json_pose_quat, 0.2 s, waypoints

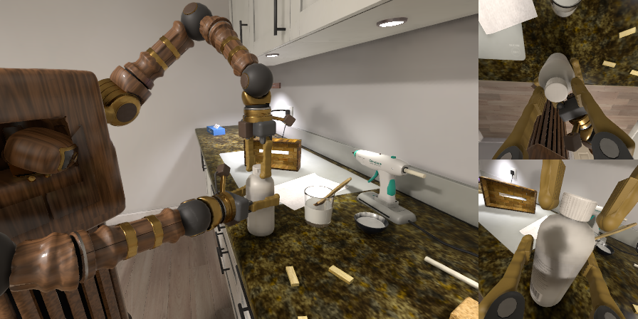R 427 351 103, 22 97 -14, 97 -23 0, 82. L 428 344 179, -1 0 -100, 89 -46 -1, 45. Camera 684 -145 378, -51 81 -30, 85 52 -4
{"right": {"position": [0.427, 0.351, 0.103], "rotation": [0.409, -0.590, -0.469, -0.515], "gripper": 0.082}, "left": {"position": [0.428, 0.344, 0.179], "rotation": [0.001, -0.854, -0.520, 0.003], "gripper": 0.045}}

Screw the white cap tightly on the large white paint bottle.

{"right": {"position": [0.426, 0.342, 0.103], "rotation": [0.410, -0.590, -0.471, -0.512], "gripper": 0.100}, "left": {"position": [0.428, 0.345, 0.189], "rotation": [0.001, -0.858, -0.513, 0.004], "gripper": 0.060}}
